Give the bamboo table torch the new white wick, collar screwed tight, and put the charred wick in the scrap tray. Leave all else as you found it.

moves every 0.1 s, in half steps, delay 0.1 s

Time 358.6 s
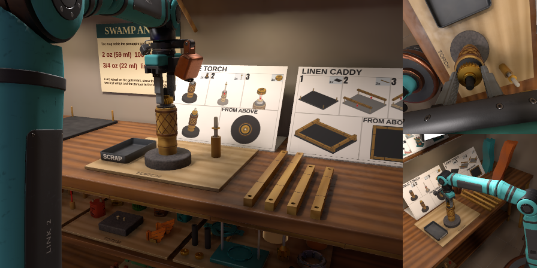C515 R473543500500600500546500589041

R499496498500370500500
R500496498500370500500
R500496498500370500500
R501496498500368500500
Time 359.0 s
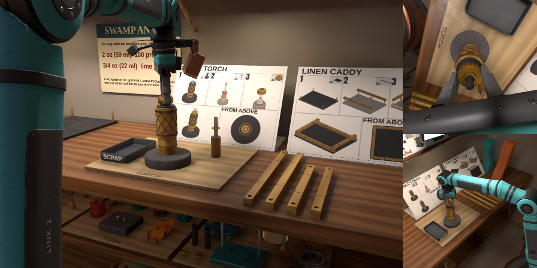C515 R473543500500600500468500595041

R499496497500368500500
R500496497500368500500
R500496497500370500500
R499496498500370500500
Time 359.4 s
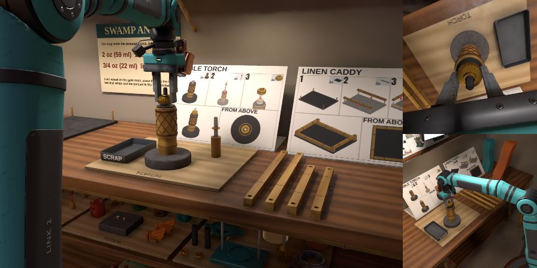C515 R473543500500600500409500542041

R500496498500370500500
R500496498500370500500
R500496498500370500500
R501496498500368500500
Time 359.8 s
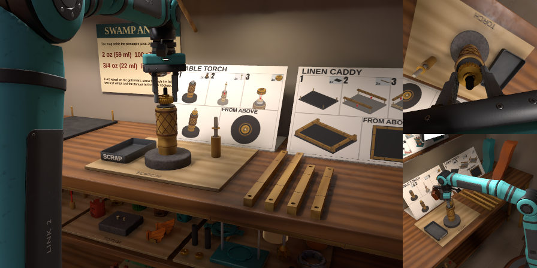C515 R473543500500600500407500463041

R501496498500368500500
R500496497500368500500
R501496497500370500500
R501496497500370500500
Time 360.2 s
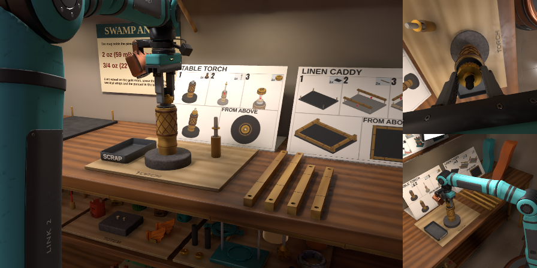C515 R473543500500600500464500407041

R500496498500370500500
R500496498500370500500
R500496498500370500500
R501496498500368500500
